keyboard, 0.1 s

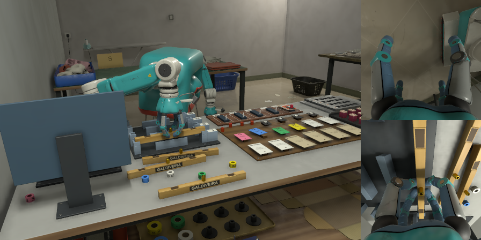R -49 364 919, -2 100 -3, -46 -4 -89, 18, tips 0 -15 121, 16 0 121, 0 16 121, -16 0 121. L 173 697 1899, 0 100 1, 35 1 -94, 126, tips 0 73 123, 73 0 123, 0 -73 123, -73 0 123. Base. Camera 1241, -1 33 94, 100 4 0

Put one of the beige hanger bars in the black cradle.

R> x15
